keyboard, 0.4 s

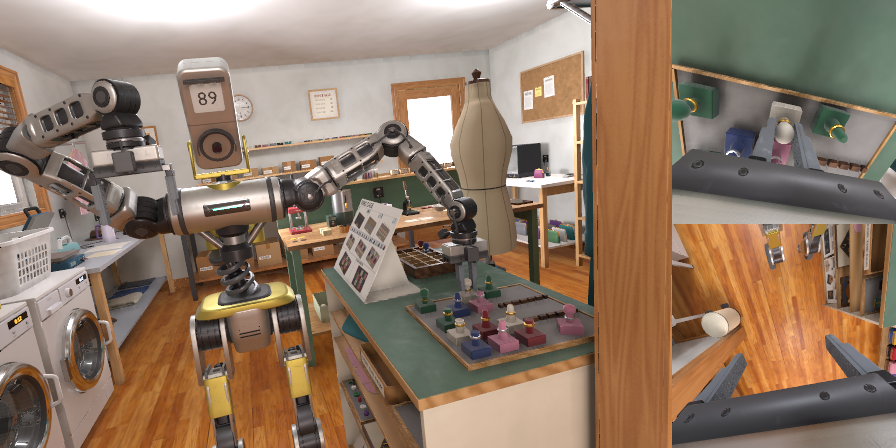R -376 62 726, 0 100 0, 97 0 23, 110. L 313 391 1028, 0 100 0, 98 0 19, 23. Base. Camera 447, -2 17 98, 99 12 0

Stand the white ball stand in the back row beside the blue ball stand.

L> r64 w16 x23
